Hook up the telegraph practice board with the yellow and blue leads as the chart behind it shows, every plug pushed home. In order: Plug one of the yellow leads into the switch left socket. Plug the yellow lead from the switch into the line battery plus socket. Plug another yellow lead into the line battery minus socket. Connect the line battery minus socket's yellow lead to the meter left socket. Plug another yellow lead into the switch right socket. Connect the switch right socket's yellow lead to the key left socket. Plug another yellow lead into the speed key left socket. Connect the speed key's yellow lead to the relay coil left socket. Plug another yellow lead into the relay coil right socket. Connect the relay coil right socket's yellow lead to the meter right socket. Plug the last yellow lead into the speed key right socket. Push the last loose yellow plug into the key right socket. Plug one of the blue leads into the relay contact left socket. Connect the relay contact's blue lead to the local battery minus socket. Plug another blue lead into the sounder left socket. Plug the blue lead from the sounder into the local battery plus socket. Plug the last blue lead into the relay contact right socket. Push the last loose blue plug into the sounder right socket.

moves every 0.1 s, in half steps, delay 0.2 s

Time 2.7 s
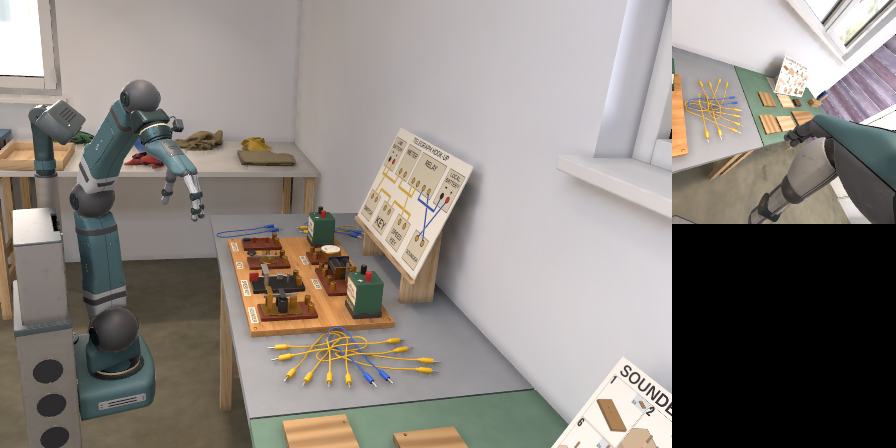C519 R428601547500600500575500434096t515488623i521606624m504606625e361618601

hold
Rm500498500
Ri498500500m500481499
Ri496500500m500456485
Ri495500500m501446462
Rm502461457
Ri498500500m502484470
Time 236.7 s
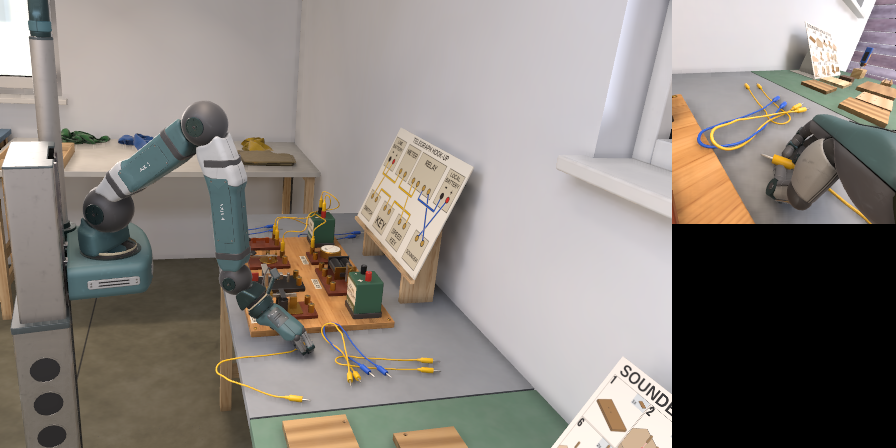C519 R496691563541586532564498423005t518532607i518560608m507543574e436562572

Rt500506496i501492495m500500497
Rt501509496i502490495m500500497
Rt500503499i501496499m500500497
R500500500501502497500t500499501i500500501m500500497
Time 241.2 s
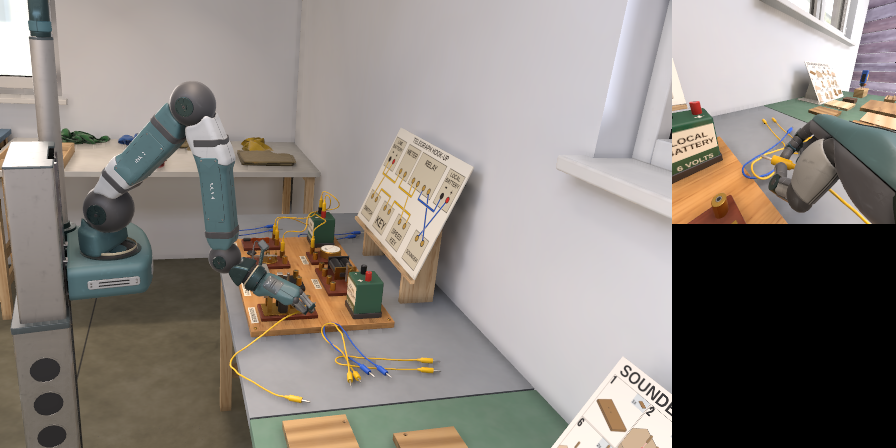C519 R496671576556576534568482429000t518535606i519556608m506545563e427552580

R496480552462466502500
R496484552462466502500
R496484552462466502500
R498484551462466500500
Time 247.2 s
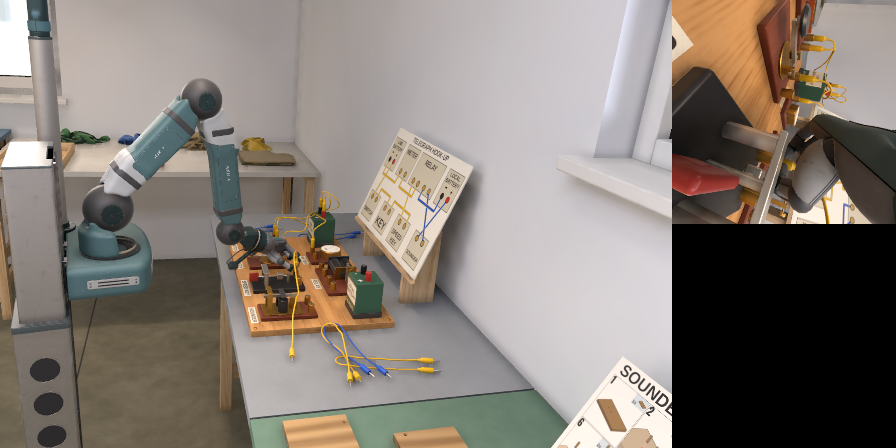C519 R488674644580557481525497597000t516535606i518556608m506545563e425556616

R502510499
R503504501
R501500502
R500498500
R502496499
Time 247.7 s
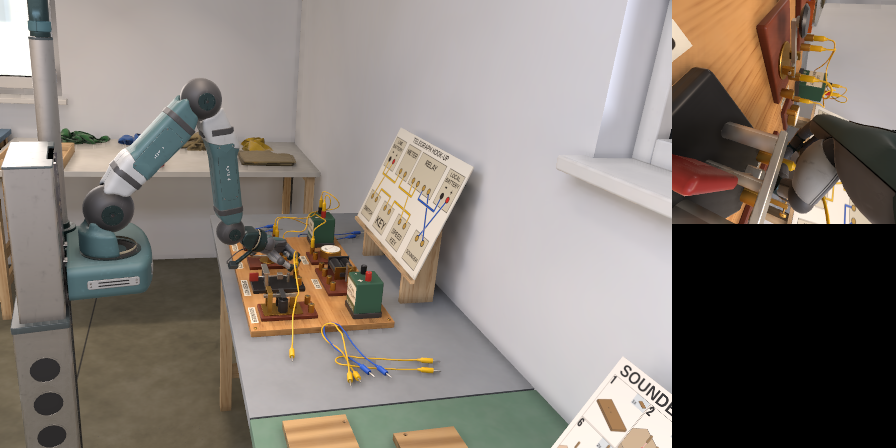C519 R488674644580557481525497597000t517535606i519556608m506545563e424555616

hold
R502496499
hold
hold
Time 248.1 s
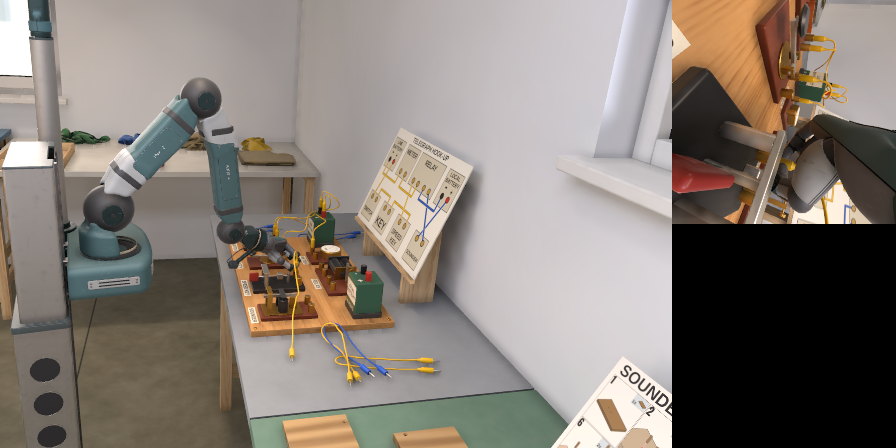C519 R488674644580557481525497597000t518535606i519556608m506545563e424555616

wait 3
Rt501516490i503484490
Rt500504498i501496498
Rt500498500i500501500
Rt500496501i499504500
R500500500t500493500i499508499m500500501
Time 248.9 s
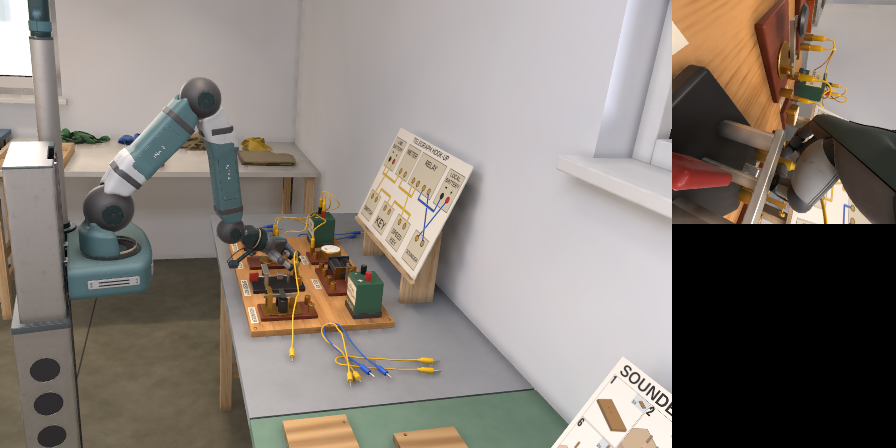C519 R488673644580557481525497597001t518535606i519556609m506545563e424555616

Rt500492501i499510499m500499505
Rt499497500i499506500m500498507
Ri499502500m500499507
Rt500502499i500499500m500500506
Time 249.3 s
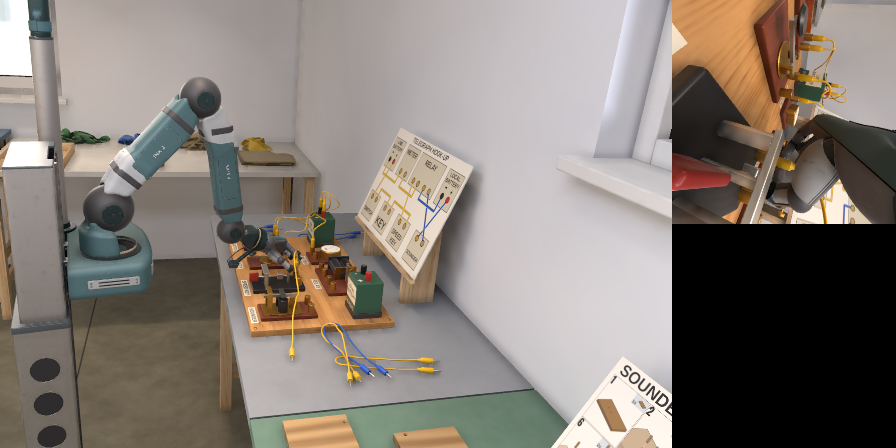C519 R488673644580557481525497597013t518527607i518566608m506544566e424555616

hold
R496496500
R482484505500498500500m500500502
R472464504500496500500
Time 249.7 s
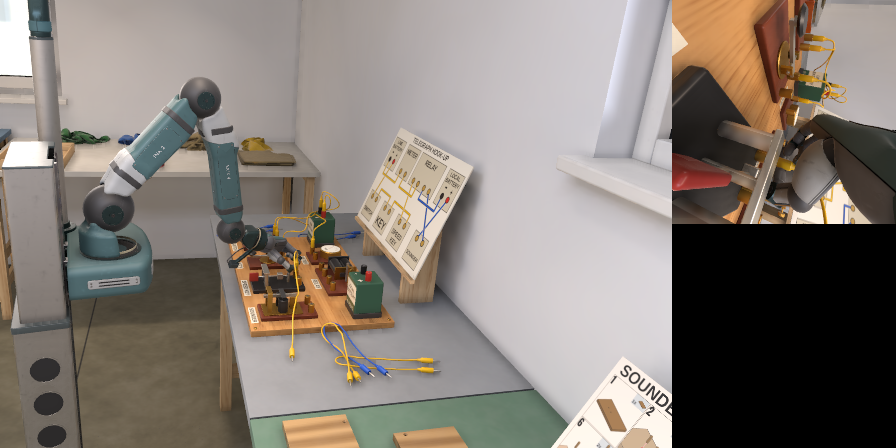C519 R488673644580557481525497597012t518528606i518566608m506543573e424555616

R474438498
R486422483501502502500
R511422453501514506500
R532432425503524510500
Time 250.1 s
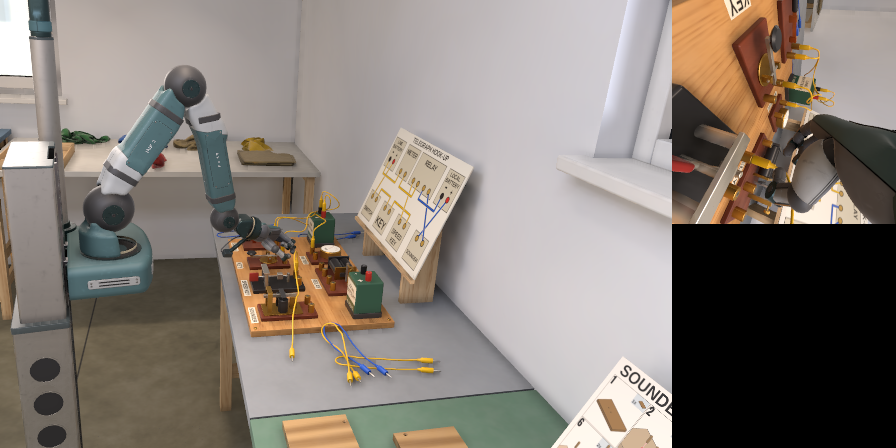C519 R483663644580557483523497597011t518528606i518566608m506543574e416548612

R543454408504530511500
R544476396506532511500
R540494389506534511500
R534504386507534512500
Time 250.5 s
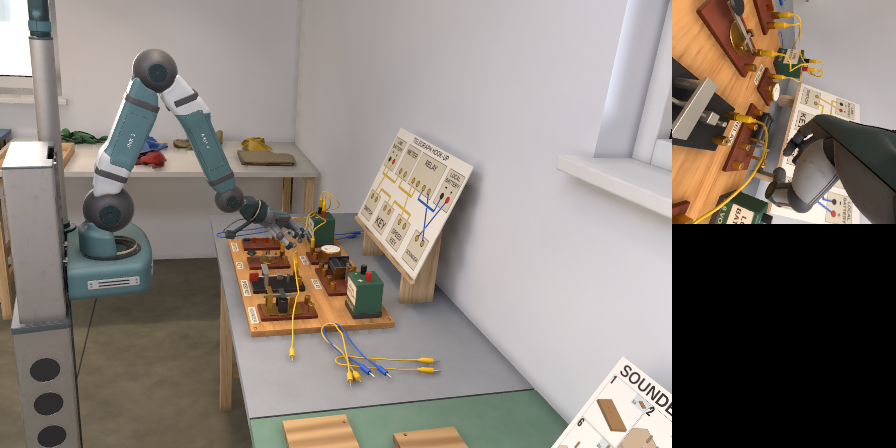C519 R489651627572563471540497592011t518528606i518566608m506543574e402539600

R528514384507534512500
R523522383508534510500
R515530382507534508500
R509536383507534508500
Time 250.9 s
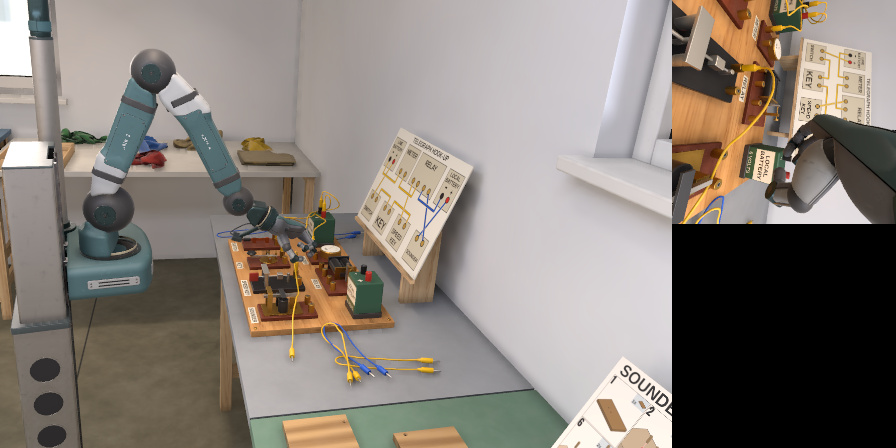C519 R495652603557571458562497578011t518528606i518566608m506543574e402539594

R503542384507532508500
R497546386506532506500
R491552387505532504500
R485554394505530504500
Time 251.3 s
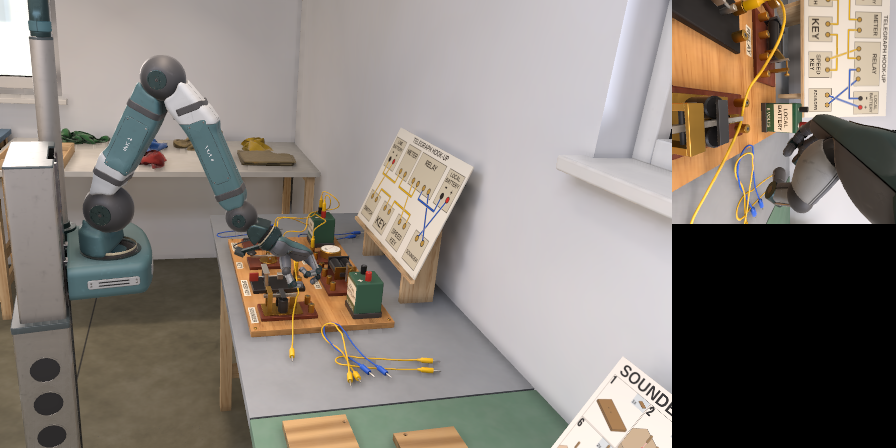C519 R496661579541576450580497560011t518528606i518566608m506543574e409541588

R483550407502524504500
R484544424501520502500
R488534445500514500500
R492524464500508500500
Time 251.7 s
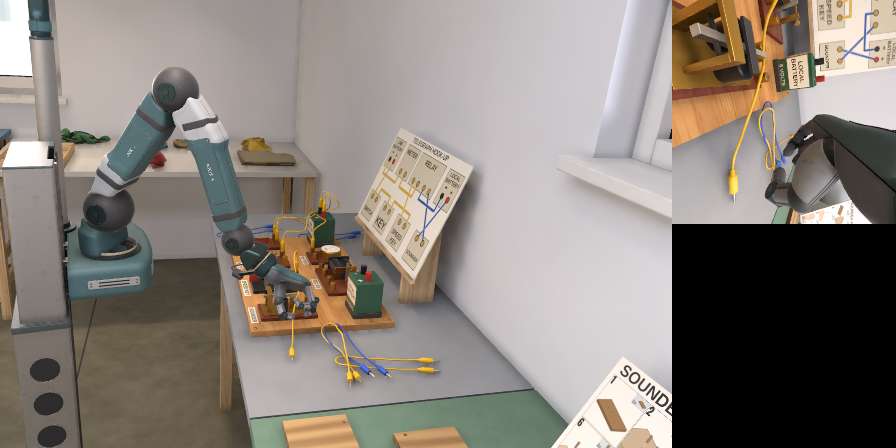C519 R493671559528579446590498544011t518528606i518566608m506543574e418546580

R492514477500506500500
R495508487
R498504492
R500502496
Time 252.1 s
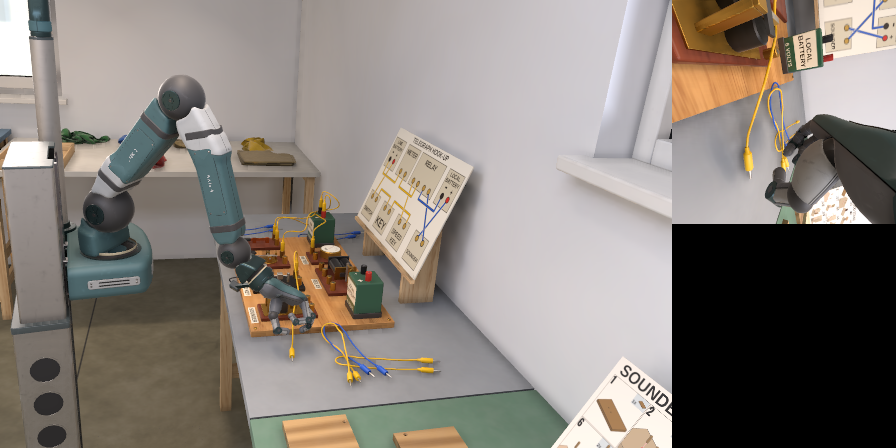C519 R491676552525580445593498538011t518528606i518566608m506543574e422550576

hold
R499500498500500500500
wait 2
R500518500t500498500i500502500
R498538501
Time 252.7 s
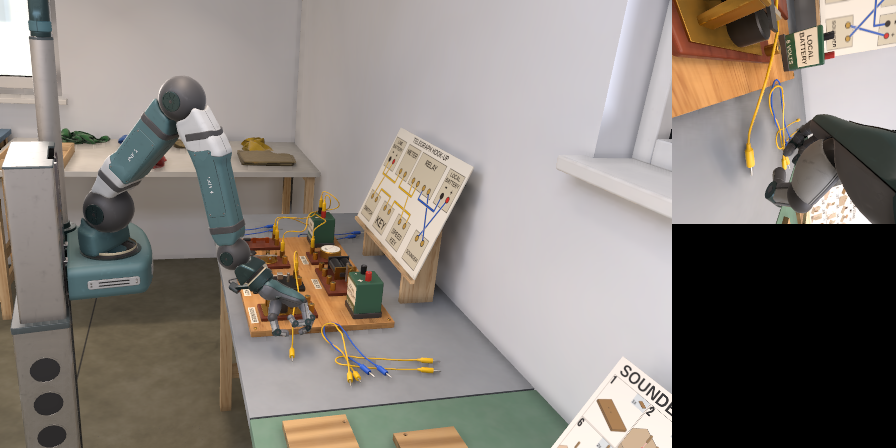C519 R491676551525579444593498537011t518528606i518566608m506543574e423550575

R500550500
R500552500
R498540501
R498524501
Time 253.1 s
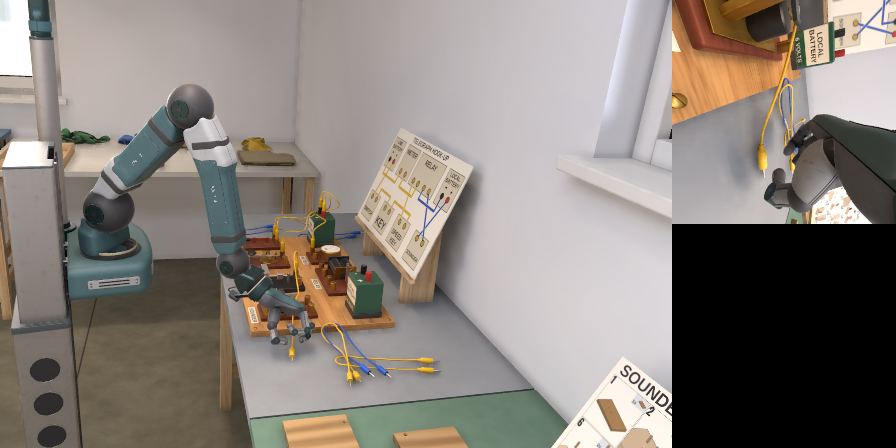C519 R491683551524579444593498537014t518527606i518567608m506543575e429555573

R500512500
R500508500
R500506500
Rt500500501
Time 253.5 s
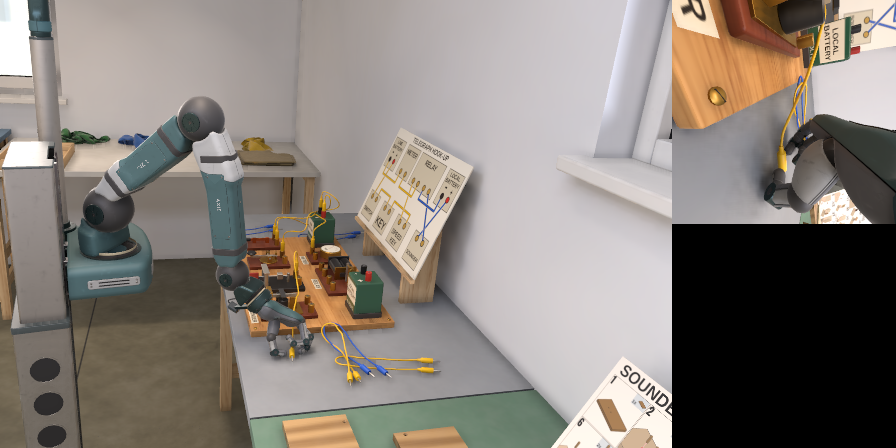C519 R490689551525579444593498537014t518527606i518568608m506543575e434560572

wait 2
R500502500t500504501i500495500
hold
R500500500t501504500i501495500
Ri500495500
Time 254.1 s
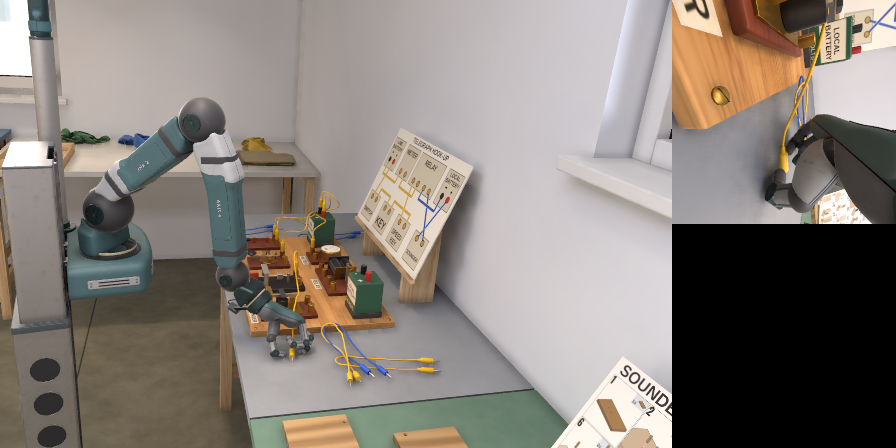C519 R490690551525579444593498537013t517528606i517567608m506543575e434560572

Rt501502500
Rt500498500i500499500
R500502500t501506497i502492496m500500498
Rt502515492i503485491m500500497
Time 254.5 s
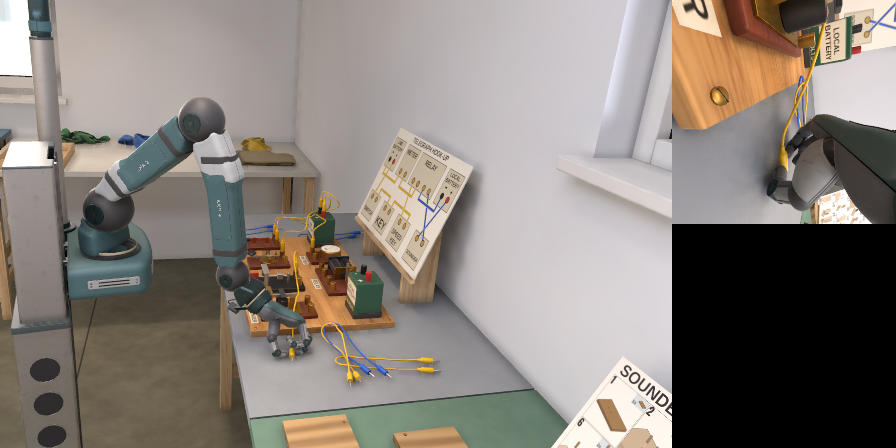C519 R490690551525579444593498537005t517532606i518561608m506543574e434560572

Rt503519490i504483489m500500497
Rt502514493i502488493m500500497
Rt501510495i500490496m500500497
Rt501506497i501494498m500500497
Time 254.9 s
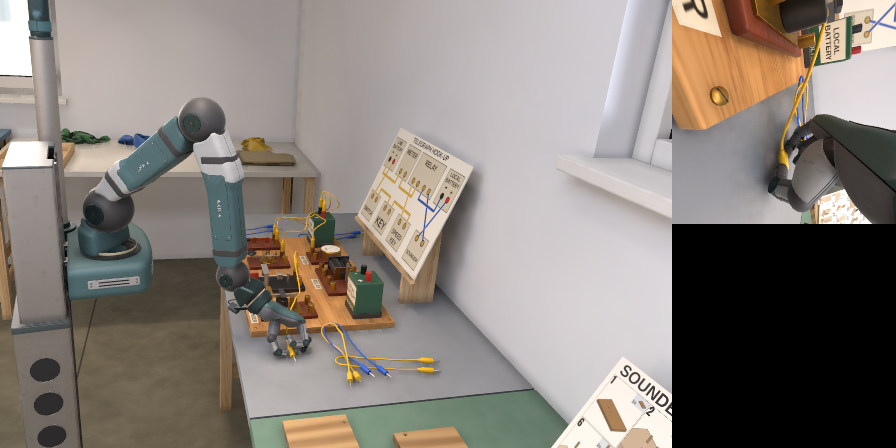C519 R490690551525579444593498537001t518534605i520557606m506543572e434560572

Rt501503498i501496498m500500497
Rt500502499i500497499m500500497
Rt500500499i500498499m500500497
Ri500499500m500501498
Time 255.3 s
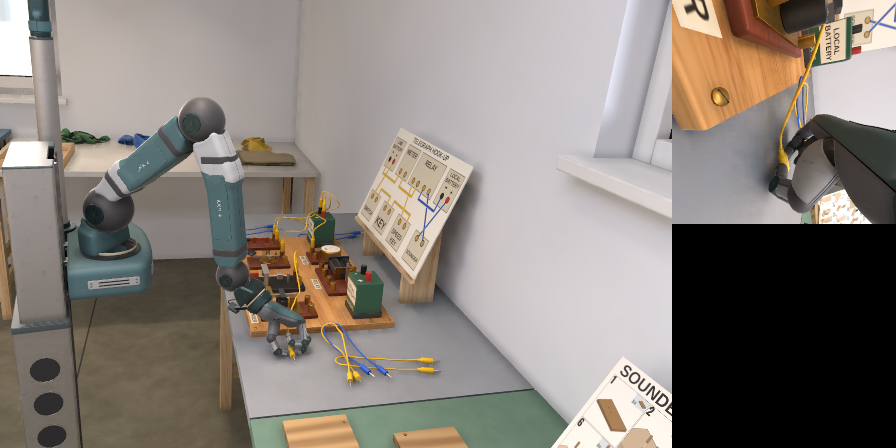C519 R490690551524579444593498537001t518534606i519557607m506543568e434560572

Rt500499500m500501500
R500500500m500500501
R500498500t500501500i500500501
Rt500499500i500502500
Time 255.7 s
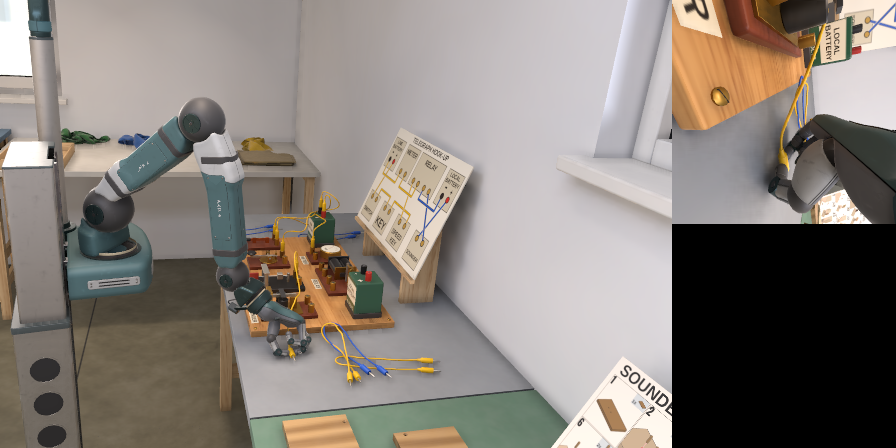C519 R490690551525579444593498537003t517533605i518558607m506544565e434560572

hold
hold
Rt500499500
Rt500501500i499502500m500500502
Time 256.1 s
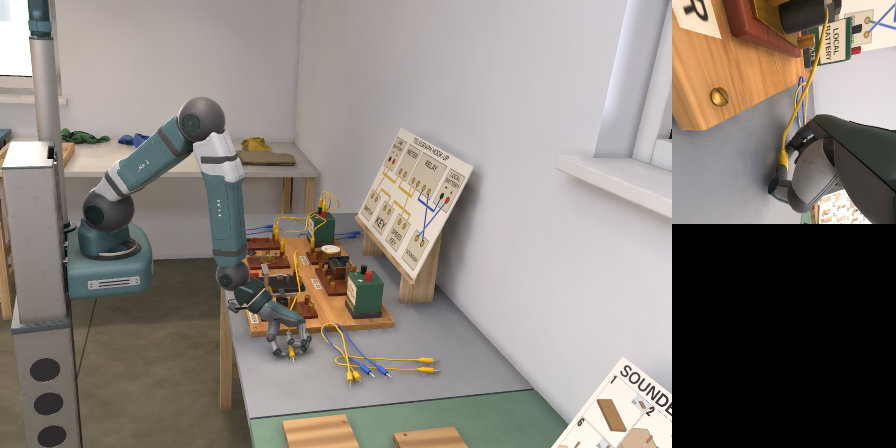C519 R490690551524579444593498537004t517532606i518559607m506544566e434560572

Rt500504501i500496501m500500508
hold
Rt500504500
Rt501503497i501497497m500500501
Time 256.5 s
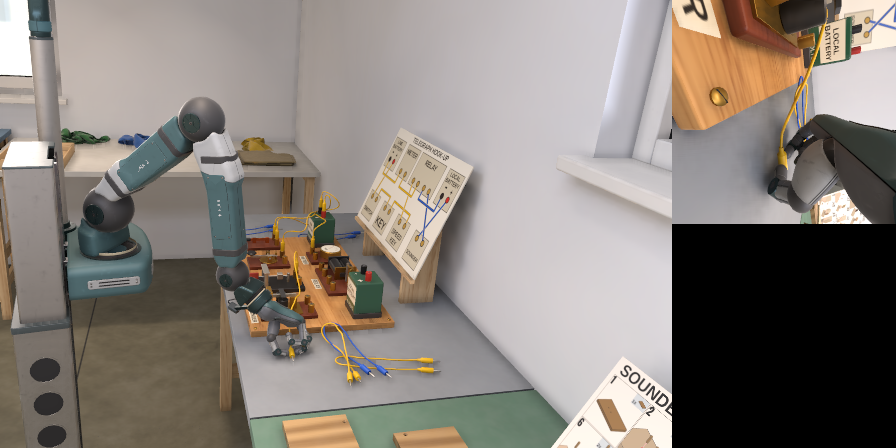C519 R490690551525579444593498537004t517533606i518560608m507543569e434560572

Rt502509494i502492494m500500497
Rt502514492i503488492
Rt501510495i501492496m500500497
Rt501506497i500495497m500500497
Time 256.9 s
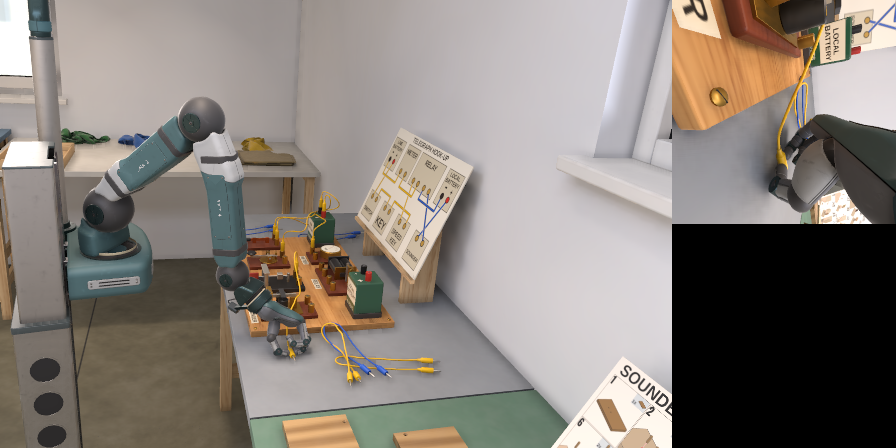C519 R490690551524579444593498537002t518534606i519557607m507543573e434560572

Rm500500497
Rm500500497
Rm500500497
R500498500t501508496i501494497m500500497
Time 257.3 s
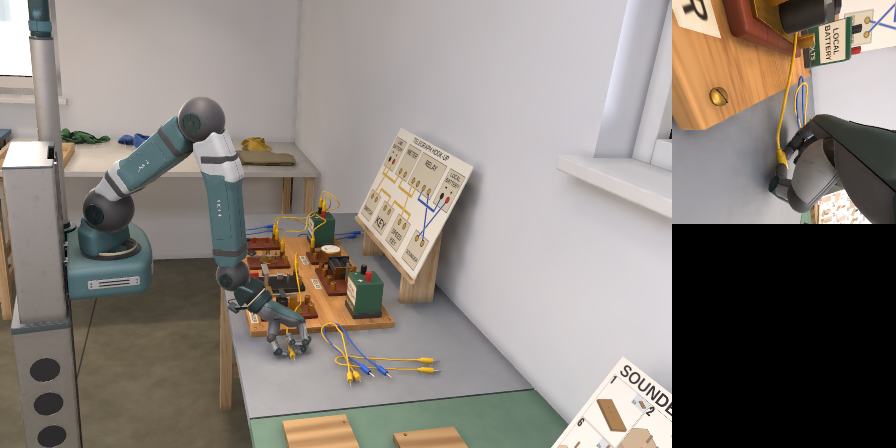C519 R490690551525579444593498537001t518534606i518557607m507544569e434560572

R500494500m500500497
R500490500t501509496i502492497
R500482500m500501498
R500474500i501492496
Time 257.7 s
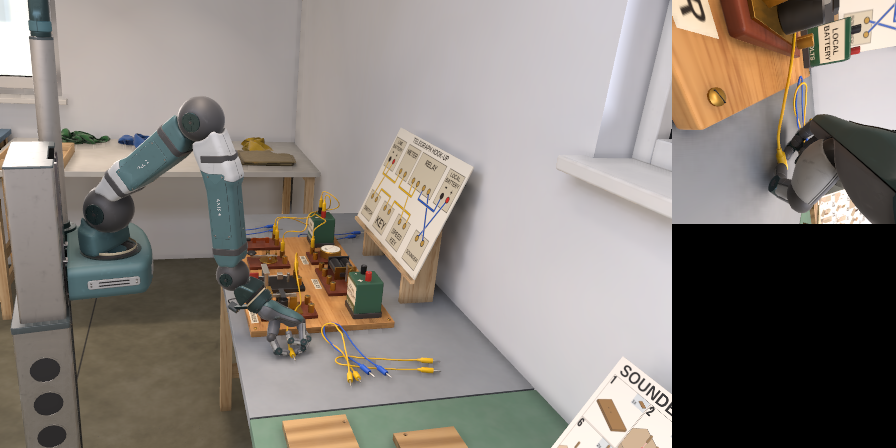C519 R490689551525579444593498537001t518534606i518557607m507544565e433559572

R500466500t501510495m500501499
R500462500
R500466500
R499476498
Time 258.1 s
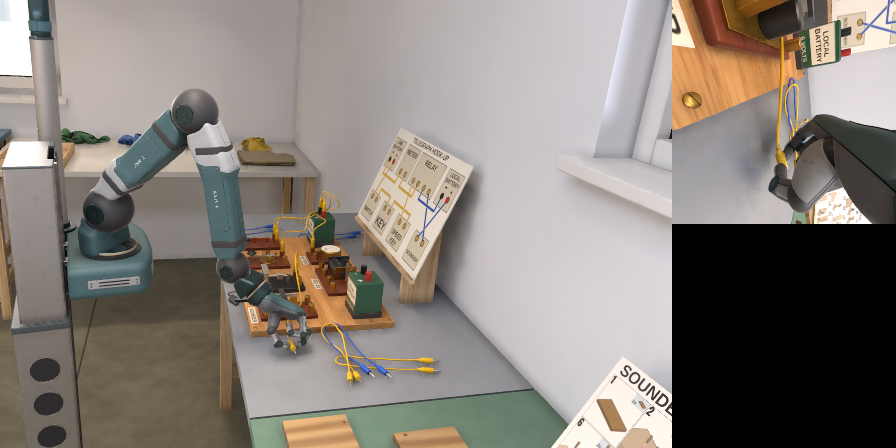C519 R490684551525579444593498538002t518534607i518557608m507545563e429555573

R499488498
hold
hold
R502482512500496500500
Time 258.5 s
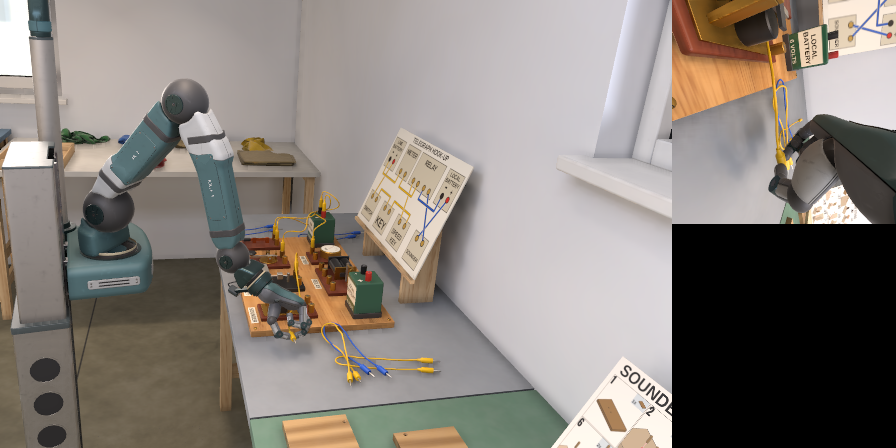C519 R490678551524579444593498537002t518534607i518557608m507545563e425551575

R503462526500494500500t501511493i502491495
R504442541504494498500t501512493
R507428555510496497500
R509416566518500495500
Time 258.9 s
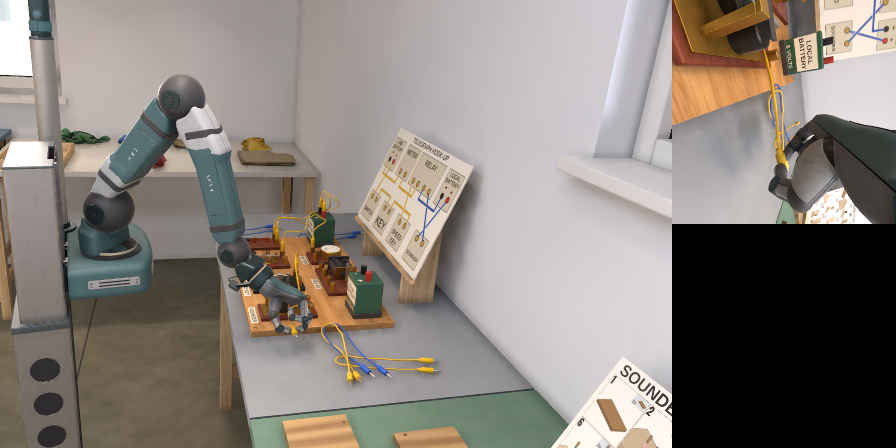C519 R491674554526579445592498540002t518534607i518557608m507545563e421549577

R509412575526504493500t502513493i502490494
R510414581532508492500t502515491i502488492
R511420583535510493500t502517490i501486491
R512428585539512492500t503519488i502484489
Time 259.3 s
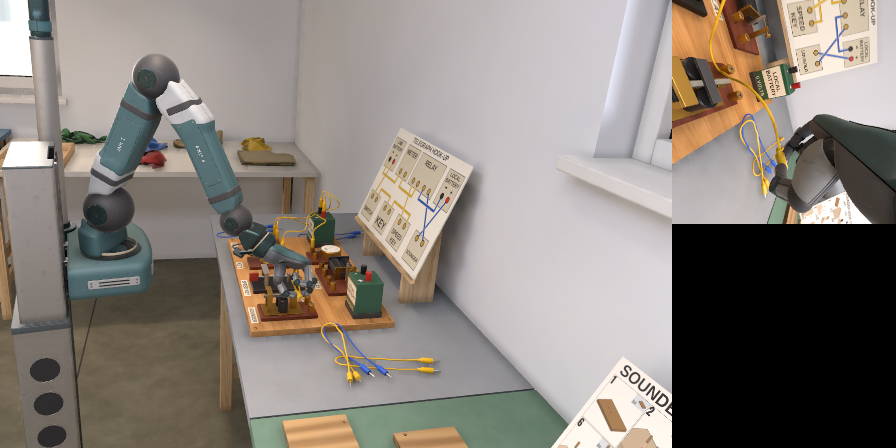C519 R492657568529584455591489539002t518535606i520557608m507545563e405539584

R512434585542514493500t503521486i502482487
R512444585543514495500t504523485i503480486
R512454585545514496500t504523484
R512464585546516497500
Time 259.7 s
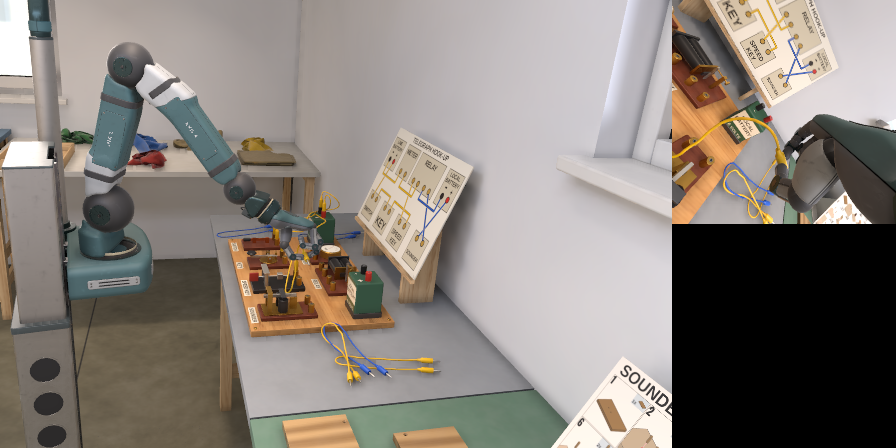C519 R495641586531592478593474525002t517535607i519557608m507545563e390535589

R512472585547516499500
R510484586547514499500
R510494586548514501500
R511504587549514503500
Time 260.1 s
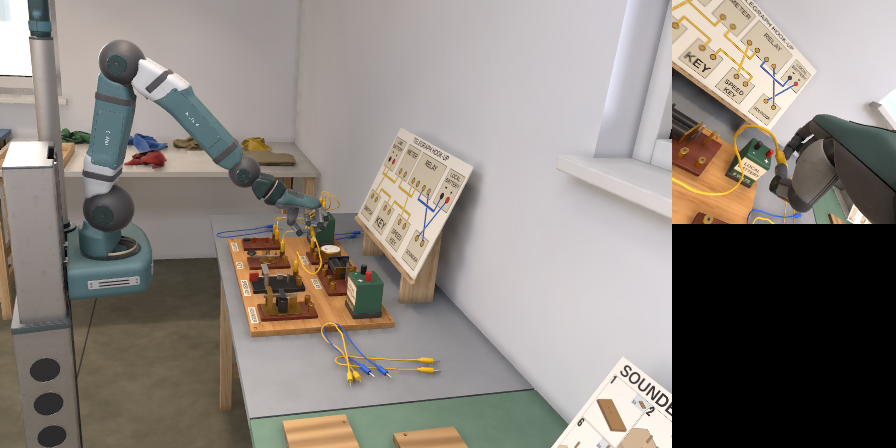C519 R497632605532595507595468504001t517535607i519557608m507545563e387535590

R511516587549514503500
R512530589549512505500
R512542589547510506500
R511556587543510508500
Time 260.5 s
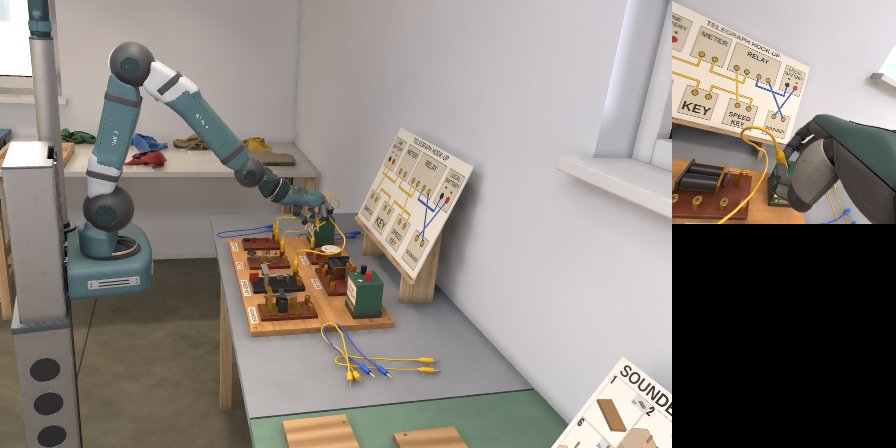C519 R500633624533587537594472482001t518535607i519557608m507545563e393536593

R510568586539508508500
R509582584534504509500
R511588578529502507500
R509584566516498505500
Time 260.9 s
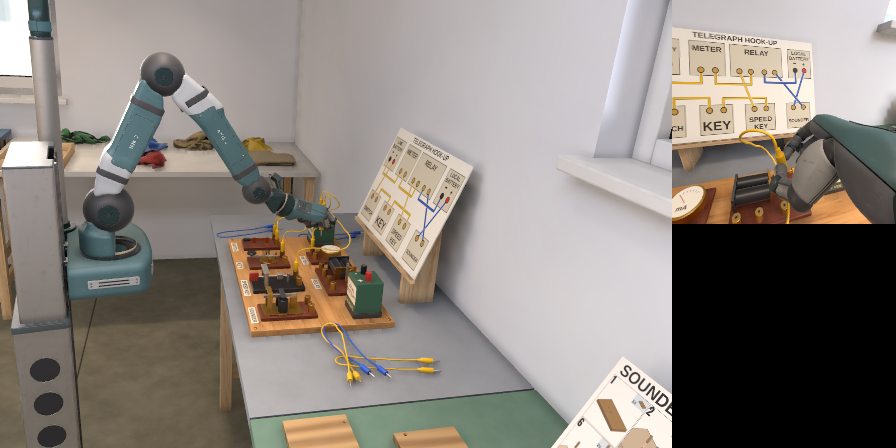C519 R502644644531573561594487468001t518535607i519557608m507545563e408542601

R506574553505494502500
R504554537502494499500
R502538524t503522485i504481487
R500522513500498500500t503520487i503483489
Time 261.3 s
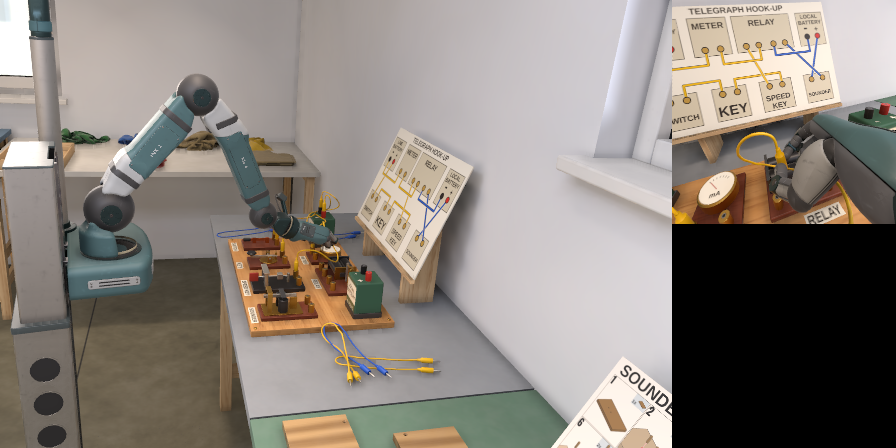C519 R504662659528566570594495468001t518535607i519557608m507545563e425554612

R501512506t503516490i503487492m500501499
R499506503t502512493i501490495
R501504502i502491495
hold
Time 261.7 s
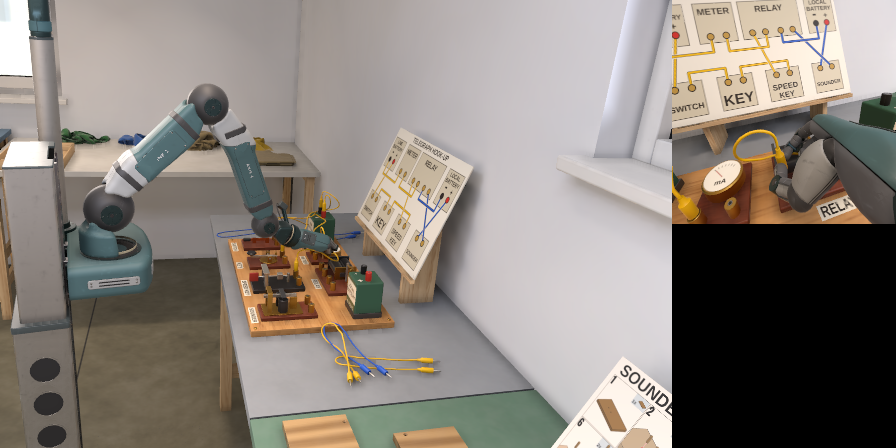C519 R505668663526565571595495470002t518535607i518557608m507545562e429558615

R500500500
hold
hold
R500504500497498499500
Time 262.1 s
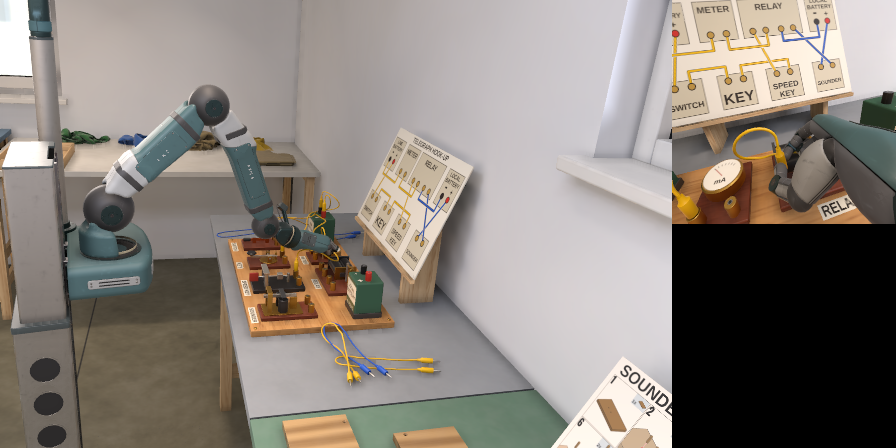C519 R505668663526565571595495470002t518535607i519557608m507546562e429559616

R497510499
R497510499
R500510500498500501500
R500508500
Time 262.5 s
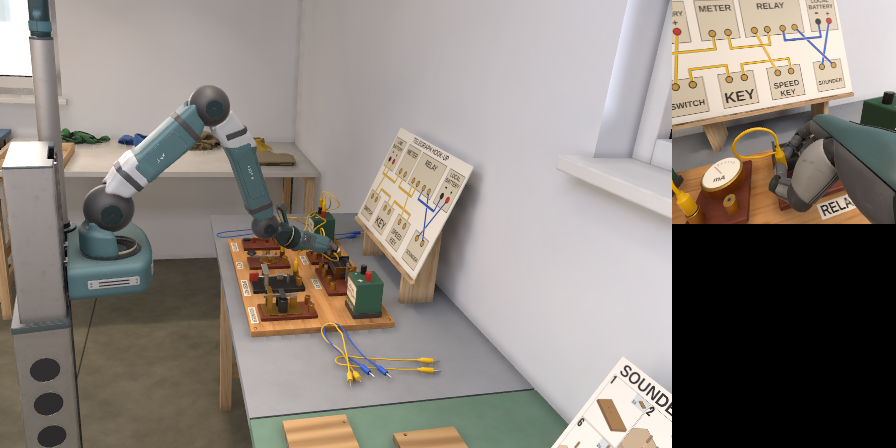C519 R504669663526566570595494470002t518535607i519557608m507546562e429559616

R500506500
R500506500
R500506500
R500504500
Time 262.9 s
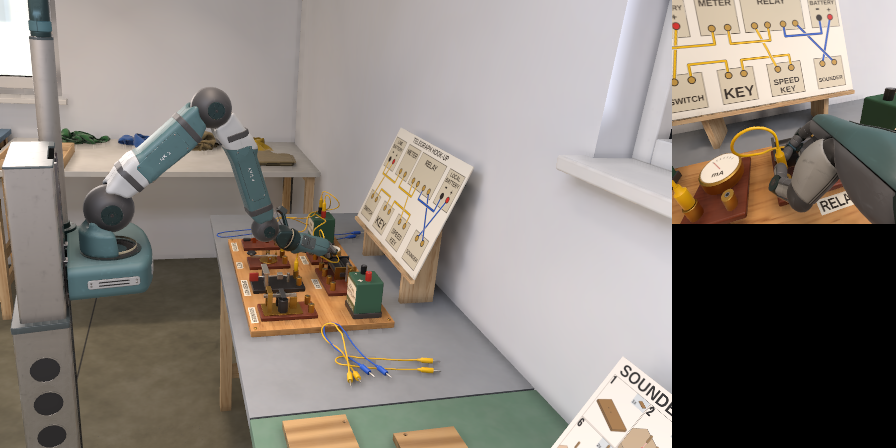C519 R504671663526567570595494471002t518535607i519557608m507546562e430560616

R500502500
R500502500
hold
hold
R500502500
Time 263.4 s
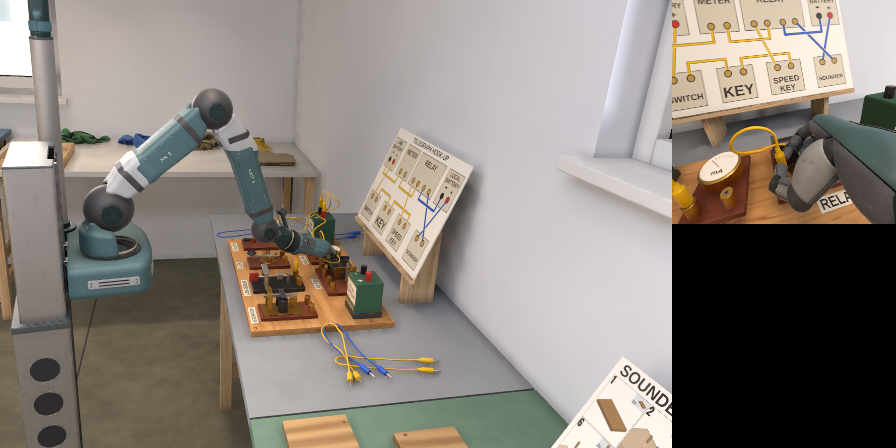C519 R504672663526567570595494471002t518535607i519557608m507546562e431561617

R500504500
hold
hold
Rt502514491i502489494m500499501
Rt502516489i502487492
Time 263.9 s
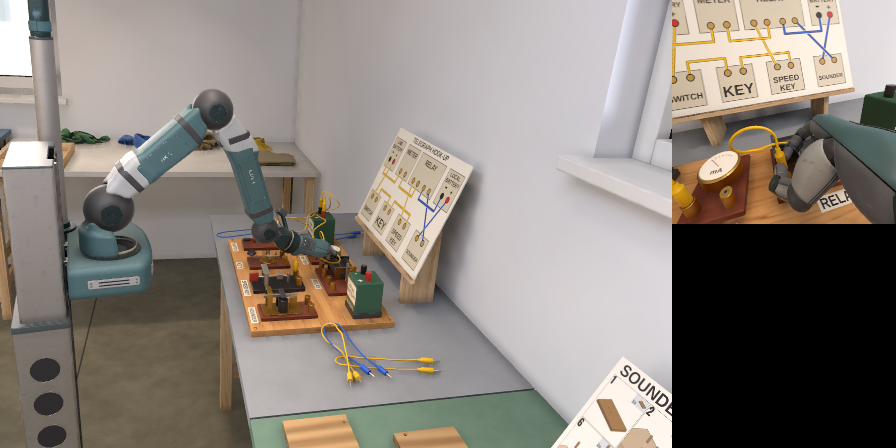C519 R504673663526567570595494471002t518535607i519557608m507546562e431561617

Rt502516490
Rt501513492i500490494
Rt502515491i499488492
Ri499487492
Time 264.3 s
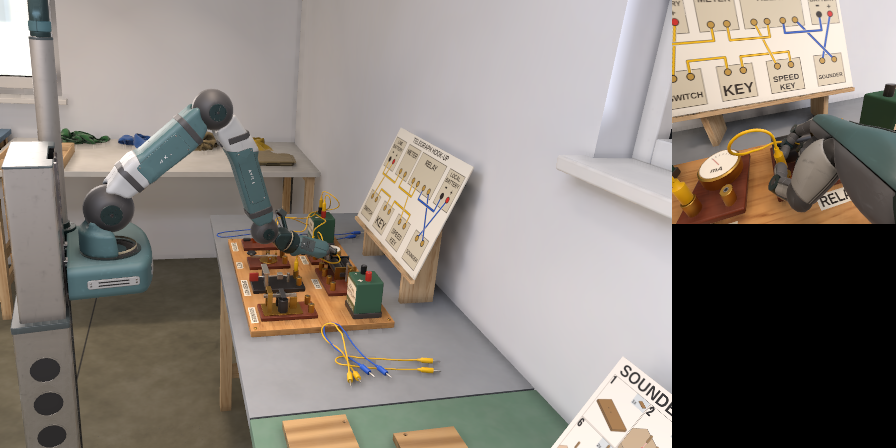C519 R504673663525567570595494471001t518535606i523557608m507545563e431561617

R502500499t502514492i502489494m500500499
R499500498t501509494i501493496m500501499
R501500497
R501500497t501510494i500492496
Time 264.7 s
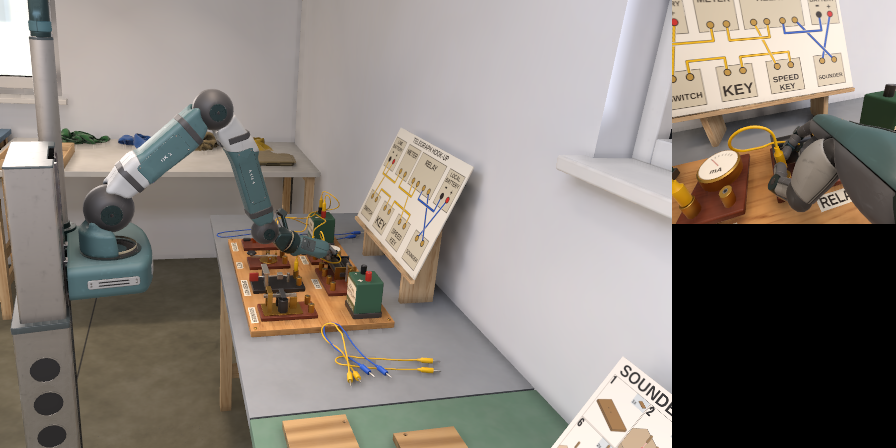C519 R504673663526567570595494471001t519535606i521557608m507545562e431561617

Rt500508495i501494497
Rm500499501
Rt500508496
hold
